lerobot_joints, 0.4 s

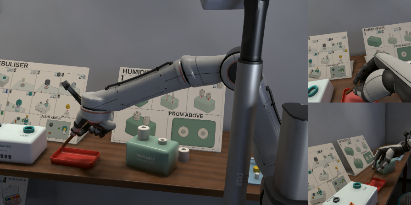R joints -75 17 99 -85 66 137, 419 599 120, 39 55 -74, 86 -51 8, 0, tips 21 54 176, 33 76 178, 9 74 177, -14 59 82, -30 58 74. Torso joints 281. Camera -992 379 688, 95 -2 -31, -1 -100 5
{"j1.pos": -75.0, "j2.pos": 17.3, "j3.pos": 99.2, "j4.pos": -84.8, "j5.pos": 66.3, "j6.pos": 137.3, "grip.pos": 0, "thumb_x.pos": 21.4, "thumb_y.pos": 53.7, "thumb_z.pos": 176.5, "index_x.pos": 33.5, "index_y.pos": 75.8, "index_z.pos": 178.1, "middle_x.pos": 9.3, "middle_y.pos": 74.0, "middle_z.pos": 177.3, "ring_x.pos": -14.4, "ring_y.pos": 59.2, "ring_z.pos": 82.1, "little_x.pos": -30.5, "little_y.pos": 58.0, "little_z.pos": 74.2, "t1.pos": 281.2}

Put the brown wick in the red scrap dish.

{"j1.pos": -75.1, "j2.pos": 18.2, "j3.pos": 103.3, "j4.pos": -87.3, "j5.pos": 64.1, "j6.pos": 143.7, "grip.pos": 0, "thumb_x.pos": 22.3, "thumb_y.pos": 59.5, "thumb_z.pos": 174.5, "index_x.pos": 32.6, "index_y.pos": 73.2, "index_z.pos": 177.2, "middle_x.pos": 8.3, "middle_y.pos": 72.0, "middle_z.pos": 177.3, "ring_x.pos": -14.7, "ring_y.pos": 59.6, "ring_z.pos": 81.9, "little_x.pos": -30.5, "little_y.pos": 59.0, "little_z.pos": 74.2, "t1.pos": 281.2}
